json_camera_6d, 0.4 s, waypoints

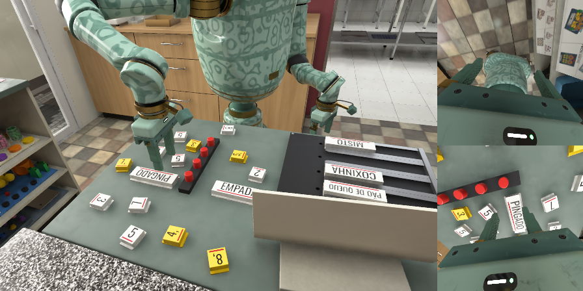R -128 29 627, 6 81 58, -33 56 -76, 50. L 383 -35 1002, 6 81 59, -71 45 -55, 110. Base. Camera 1312, -6 -81 -58
{"right": {"position": [-0.128, 0.029, 0.627], "rotation": [0.940, 0.146, -0.307, -0.334, 0.562, -0.756], "gripper": 0.050}, "left": {"position": [0.383, -0.035, 1.002], "rotation": [0.707, 0.383, -0.595, -0.705, 0.447, -0.551], "gripper": 0.110}, "base": [0.000, 0.000, 0.000]}

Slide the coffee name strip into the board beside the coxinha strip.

{"right": {"position": [-0.165, 0.034, 0.634], "rotation": [0.940, 0.149, -0.306, -0.335, 0.561, -0.757], "gripper": 0.050}, "left": {"position": [0.384, -0.035, 1.002], "rotation": [0.707, 0.382, -0.595, -0.705, 0.447, -0.551], "gripper": 0.110}, "base": [0.000, 0.000, 0.000]}
